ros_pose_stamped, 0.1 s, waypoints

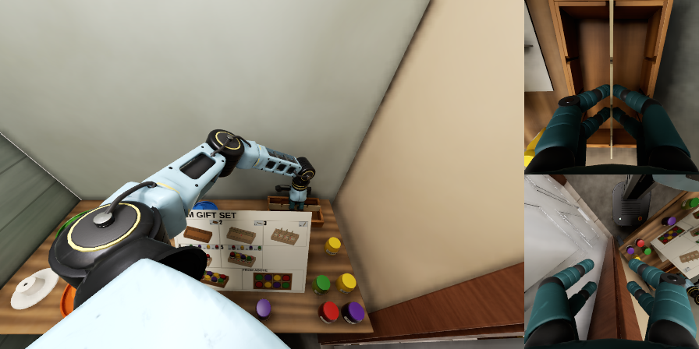R 261 -229 497, 0 0 -100, 0 100 0, 45, tips 19 -31 131, 19 30 131, -19 30 131, -19 -30 131. L 548 230 64, -1 0 -100, 80 60 -1, 0, tips 19 6 130, 19 -7 130, -19 -7 130, -19 7 130. Base. Head 40 45. Camera 114 52 707, 54 45 -71, 64 -77 0
right_pose: {position: {x: 0.2606, y: -0.2290, z: 0.4969}, orientation: {x: 0.000, y: -1.000, z: 0.000, w: 0.001}}
right_gripper: {position: 0.0453}
right_thumb: {thumb_x: 0.0186, thumb_y: -0.0310, thumb_z: 0.1309}
right_index: {index_x: 0.0186, index_y: 0.0304, index_z: 0.1313}
right_middle: {middle_x: -0.0186, middle_y: 0.0304, middle_z: 0.1313}
right_ring: {ring_x: -0.0186, ring_y: -0.0304, ring_z: 0.1313}
left_pose: {position: {x: 0.5476, y: 0.2297, z: 0.0638}, orientation: {x: -0.448, y: -0.894, z: 0.002, w: 0.003}}
left_gripper: {position: 0.0000}
left_thumb: {thumb_x: 0.0186, thumb_y: 0.0064, thumb_z: 0.1305}
left_index: {index_x: 0.0186, index_y: -0.0071, index_z: 0.1304}
left_middle: {middle_x: -0.0186, middle_y: -0.0069, middle_z: 0.1303}
left_ring: {ring_x: -0.0186, ring_y: 0.0067, ring_z: 0.1302}
base: {forward: 0.0000, left: 0.0000, turn_left: 0.000}
head: {pan: 0.698, tilt: 0.785}

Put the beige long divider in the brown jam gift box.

right_pose: {position: {x: 0.2604, y: -0.2285, z: 0.4970}, orientation: {x: 0.000, y: -1.000, z: 0.000, w: 0.001}}
right_gripper: {position: 0.0452}
right_thumb: {thumb_x: 0.0186, thumb_y: -0.0306, thumb_z: 0.1310}
right_index: {index_x: 0.0186, index_y: 0.0308, index_z: 0.1313}
right_middle: {middle_x: -0.0186, middle_y: 0.0308, middle_z: 0.1313}
right_ring: {ring_x: -0.0186, ring_y: -0.0308, ring_z: 0.1313}
left_pose: {position: {x: 0.5477, y: 0.2292, z: 0.0366}, orientation: {x: -0.448, y: -0.894, z: 0.004, w: -0.001}}
left_thumb: {thumb_x: 0.0186, thumb_y: -0.0047, thumb_z: 0.1255}
left_index: {index_x: 0.0186, index_y: 0.0117, index_z: 0.1202}
left_middle: {middle_x: -0.0186, middle_y: 0.0108, middle_z: 0.1213}
left_ring: {ring_x: -0.0186, ring_y: -0.0094, ring_z: 0.1221}
base: {forward: -0.0002, left: 0.0000, turn_left: 0.000}
head: {pan: 0.688, tilt: 0.781}
